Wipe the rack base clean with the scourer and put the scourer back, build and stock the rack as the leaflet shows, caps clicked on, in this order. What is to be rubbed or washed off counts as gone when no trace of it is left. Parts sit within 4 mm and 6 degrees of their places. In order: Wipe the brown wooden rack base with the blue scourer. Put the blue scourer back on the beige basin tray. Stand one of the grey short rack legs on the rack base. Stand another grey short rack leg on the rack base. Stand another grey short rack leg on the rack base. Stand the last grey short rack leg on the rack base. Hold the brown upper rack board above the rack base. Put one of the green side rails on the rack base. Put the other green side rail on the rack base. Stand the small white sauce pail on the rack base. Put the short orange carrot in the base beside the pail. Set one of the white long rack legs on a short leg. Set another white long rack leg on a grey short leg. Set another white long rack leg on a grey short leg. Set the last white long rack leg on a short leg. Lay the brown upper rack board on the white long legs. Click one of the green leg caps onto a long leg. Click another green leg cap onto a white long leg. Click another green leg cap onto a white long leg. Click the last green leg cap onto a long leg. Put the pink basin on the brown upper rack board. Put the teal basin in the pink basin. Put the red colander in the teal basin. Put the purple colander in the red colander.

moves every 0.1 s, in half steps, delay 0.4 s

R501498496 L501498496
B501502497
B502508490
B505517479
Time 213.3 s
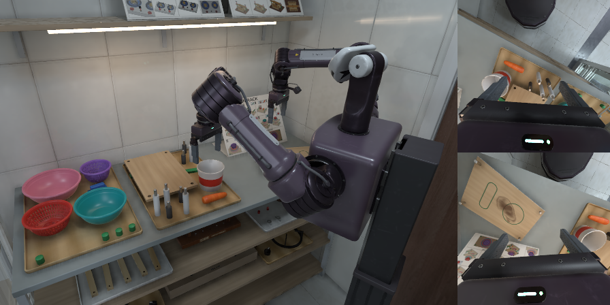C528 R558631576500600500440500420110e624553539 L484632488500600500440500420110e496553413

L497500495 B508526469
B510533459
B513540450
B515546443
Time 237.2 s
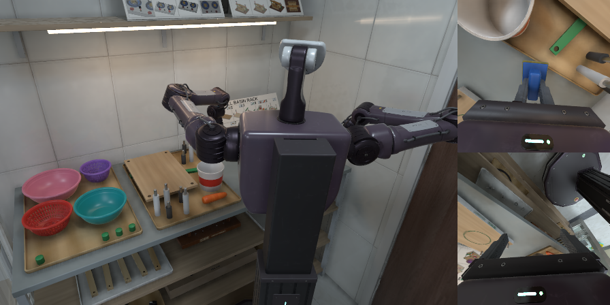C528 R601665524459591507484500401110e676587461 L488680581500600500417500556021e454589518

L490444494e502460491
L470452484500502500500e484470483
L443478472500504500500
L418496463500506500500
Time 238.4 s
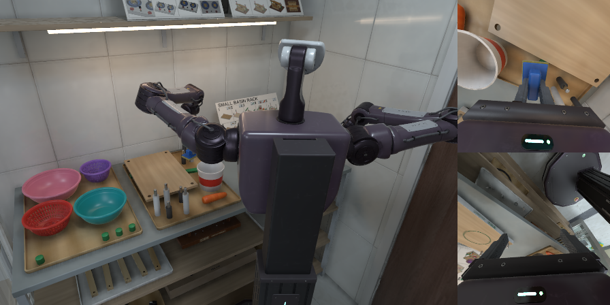C528 R601665524458591507484500401110e676587461 L454674567500600501422500562021e432584498

L400508454500506502500
L402508454500506500500
L402508456500506500500
L400508456500506502500
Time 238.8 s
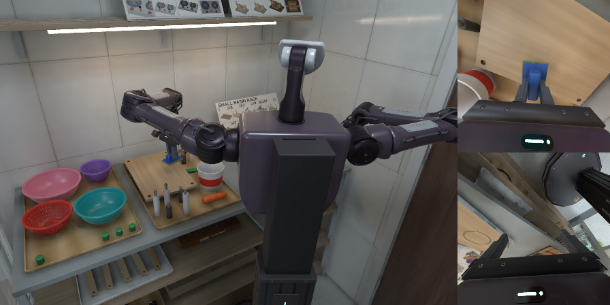C528 R601665524458591507484500401110e676587461 L432676557500600500425500566021e423588486

L402508456500506502500
L402508456500506502500
L402508456500506502500
L402512454500506500500
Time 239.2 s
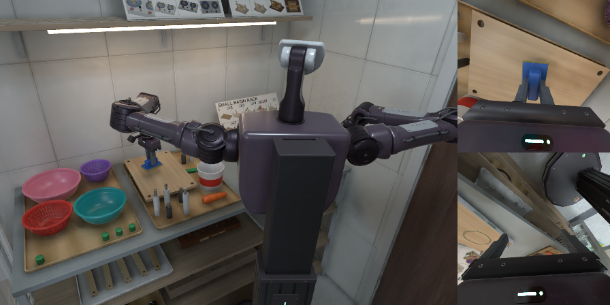C528 R601665524458591507484500401110e676587461 L410678547500600500428500569021e419593476

L404516454500506500500
L405522458500506502500
L407528461500506502500
L414534462500506502500
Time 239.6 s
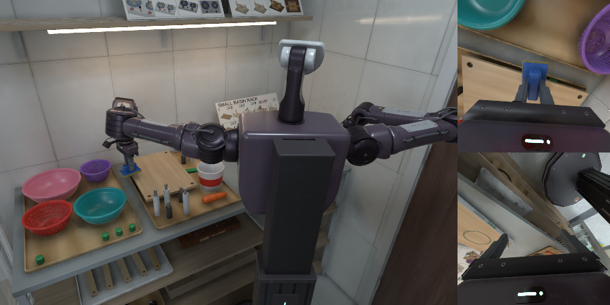C528 R601665524459591507484500401110e676587461 L388681537501600500431500573021e417596472

L422538464500504502500e521540557
L450540476500502502500e519548551
L479542488
L495524495
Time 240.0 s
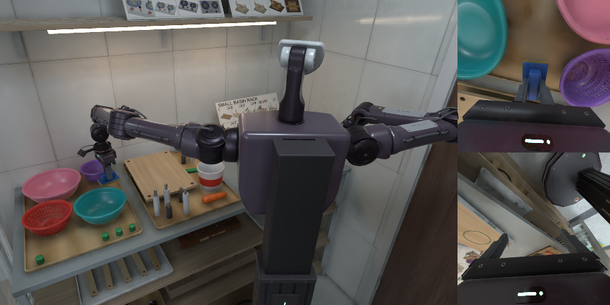C528 R601665524459591507484500401110e676587461 L368688528501600500435500576021e419598478

hold
hold
hold
L504498499500502500500
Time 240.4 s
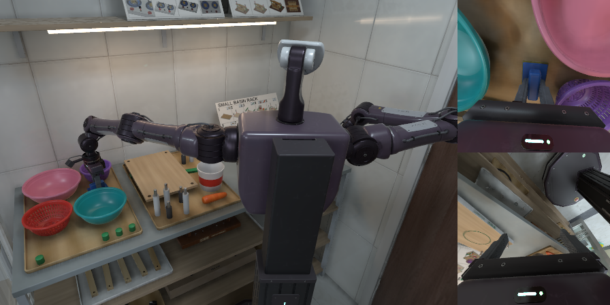C528 R601665524459591507484500401110e676587461 L360696525500600500436500576021e422606485

hold
L503500497
L503504497
L503506497
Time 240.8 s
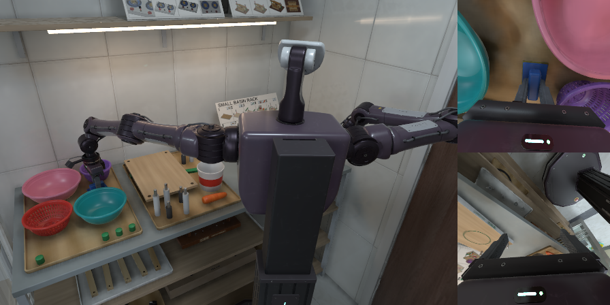C528 R601665524459591507484500401110e676587461 L360696525500600500436500577021e422606485

L504508499
L504508499
L503498497
hold
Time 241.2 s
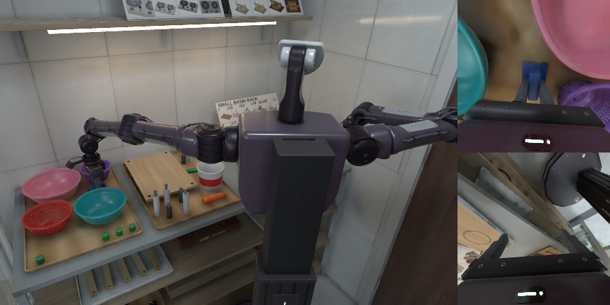C528 R601665524459591507484500401110e676587461 L360698525500600500436500577021e422607486

hold
hold
hold
hold
